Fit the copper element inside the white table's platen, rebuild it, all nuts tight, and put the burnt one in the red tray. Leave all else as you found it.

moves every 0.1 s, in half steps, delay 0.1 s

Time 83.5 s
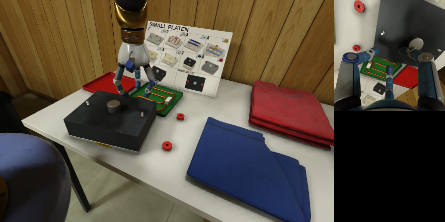C537 R479569365501600501410501543054t500465647i530517647m470518647e488461297

R419514479498472501500e487494509
R447522485498480501500e494502514
R474526493499488503500
R492520497499494503500
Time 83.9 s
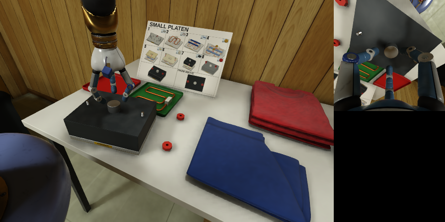C537 R464572361501600500403501526054t500465647i530517647m470518647e484459299

R497510499
hold
hold
R500500500
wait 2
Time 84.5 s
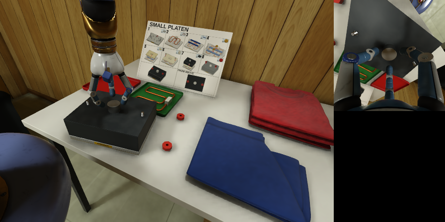C537 R463575361500600500403500524054t500465647i530517647m470518647e485461300

Re484488504
Re456470511
Re436462515
Re432466517
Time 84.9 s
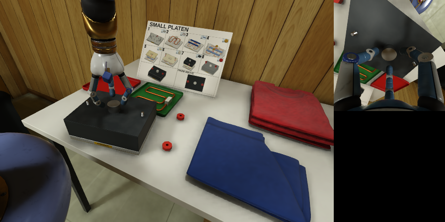C537 R463575361500600500403500524054t500465647i530517647m470518647e481458302

R500498500e436472515
Re440476515
Re443480516
Re446484517
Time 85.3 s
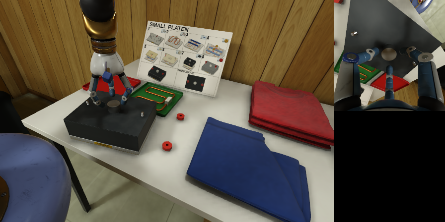C537 R464575360500600500403500524054t500465647i530517647m470518647e467452305

Re451488514
R498498501
hold
hold
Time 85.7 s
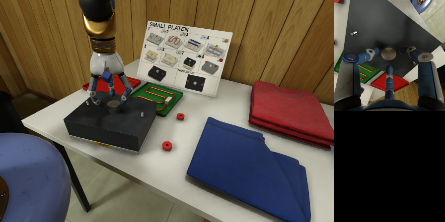C537 R463574361500600500403500524054t500465647i530517647m470518647e458449308

R502500499
hold
hold
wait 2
R502514499500498500500
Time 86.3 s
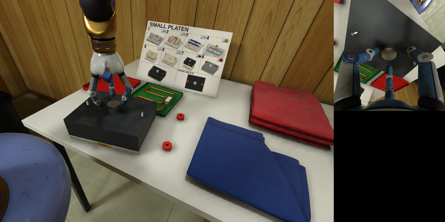C537 R464575361500600500403500524054t500465647i530517647m470518647e458449308

R502526499
R502530499
R500526500
R500516500
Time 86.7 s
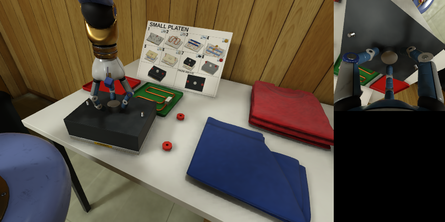C537 R464579360500600500403500523054t500465647i530517647m470518647e459451311

hold
hold
hold
Rt500505500i495497500m505497500
hold
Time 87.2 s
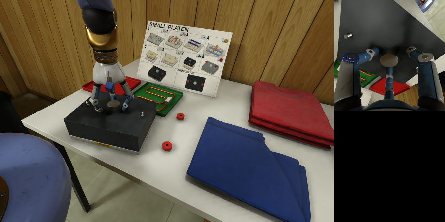C537 R464581361500600500403500523054t500465647i530517647m470518647e460453312

Rt500505500i495497500m505497500
Rt500505500i495497500m505497500
Rt500505500i495497500m505497500
Rt500505500i495497500m505497500
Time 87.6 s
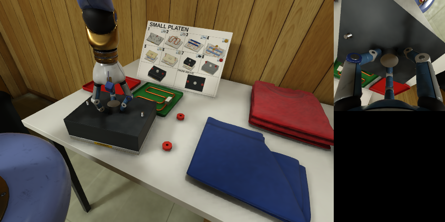C537 R464581360500600500403500523040t500472647i524514647m476514647e460452312

Rt500502500i499500500m505497500
Rt500505498i492496497m507496497
Rt500516493i479488489m520489489
Rt500521491i473485485m525486485
Ri474485485
Rt500519491
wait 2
R500486500
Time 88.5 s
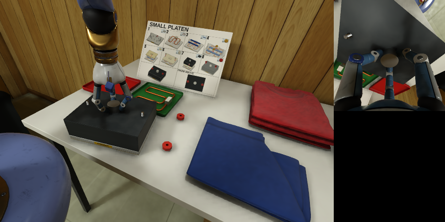C537 R464581361500600500403500523033t500475646i522513647m479512646e460453312

R500470500
R500446500t500520491i474484484m525485485
R501424497t500522489i471482481m528484482
R499406498t500525487i468481478m531482479
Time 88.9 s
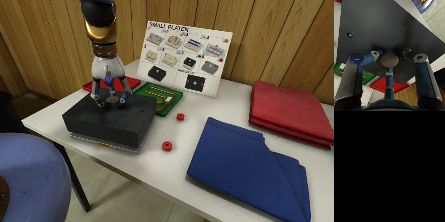C537 R464575361500600500403500523033t500476646i522513647m479512646e458450308

R494400501500496500500t500526486i467480476m532482477
R461430520500478500500i467480477
R425468537500458500500m532482478
R403490548500448500500
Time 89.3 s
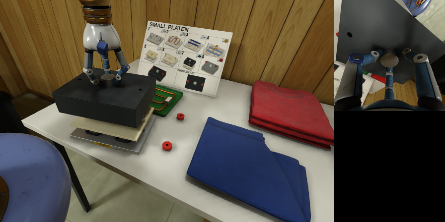C537 R461557362500600500401500517032t500476646i521513646m479512646e453443299

R401494547500446500500
R400496546500446500500
R401498547501446502500
R400498546501446502500
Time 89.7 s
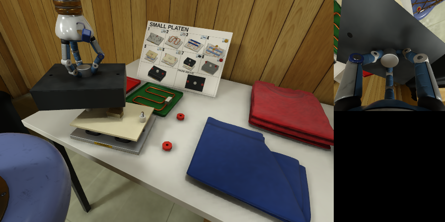C537 R440557372501600500403501477032t500476646i521513646m479512646e450446306

R401500545501446502500
R407518542500446500500
R418540538500446500500
R442568528501446502500
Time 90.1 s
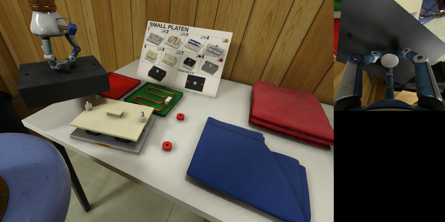C537 R419559381501600500420500440032t500476646i522513646m479512646e446453318

R468588517501448502500
R486588507503454501500
R495576503503462501500
R499556498503478501500
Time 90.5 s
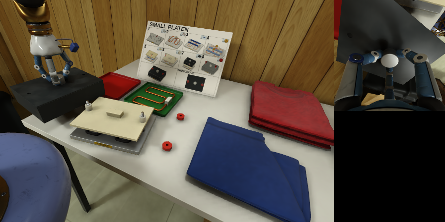C537 R410576386500600499448500415032t500476646i522513646m479512646e445464331

R502538499501492502500
R504516498
R504502498
hold
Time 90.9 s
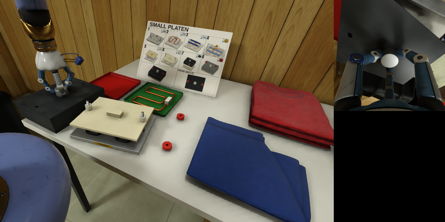C537 R410586386499600500457499410032t500476646i522513646m479512646e446469335

hold
R500500500t500520491i474484485m526486485
Rt500507497i490494496m509495496
R500498500t500499500i500500501m499500500
Rt500499500i501501500m499501500
Rt500499500i501501500m499501500
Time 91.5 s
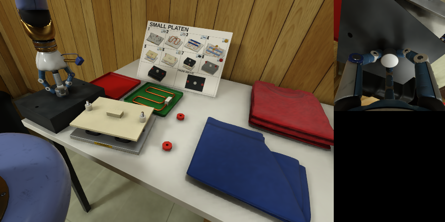C537 R410585386499600500457500410036t500474646i523514647m478513647e446469335

Rt500498499i501501499m499501499
Rt500494500i505502500m495503500
Rt500492500i508504499m492504500
Rt500494501i506503500
Ri503502500m496502500
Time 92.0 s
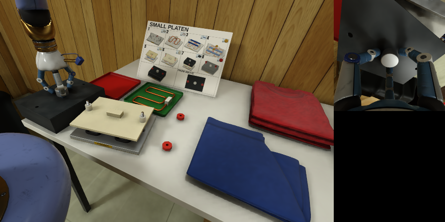C537 R410585386499600500457500410050t500467646i529517646m472516646e446469335

hold
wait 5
R499480498t500505500i496497500m504498500
R503460496
R520450487t500505500i496497500m504498500
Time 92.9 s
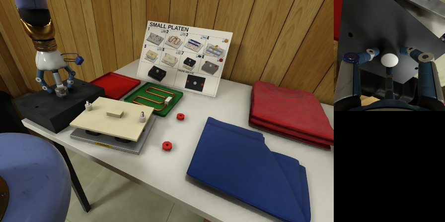C537 R410584386499600500457500410052t500466647i530517647m470517646e446468334

R541450474t500505500i495498500m504498500
R563468460499500498500i495498500m504498500
R574488452t500502499i497498499m503498499
R580498449t500511496i487492494m513492495
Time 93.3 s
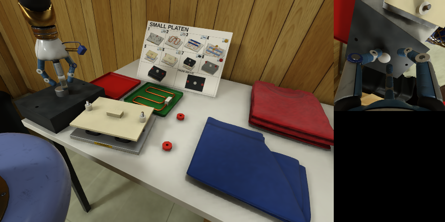C537 R418575381500600501457500410040t500473647i524514647m475515646e450460326

R580500449t500502499i497498499m502498499
R573500453t500508497i490494496m509494496
R561504461t500494502i506504503m495503503
R541510474
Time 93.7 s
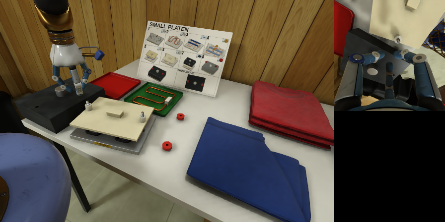C537 R434574370500600501457500410025t500479644i517510644m482510644e458455316

R524512485t500494503i507504503
R510510493
R504504498
R502502499
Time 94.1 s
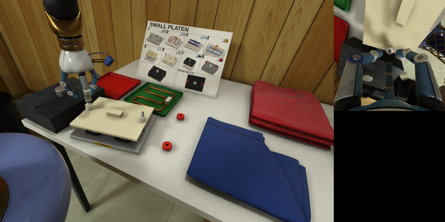C537 R440576366500600500457500410035t500474647i522513646m478513647e461454314

hold
hold
hold
hold
R500520500
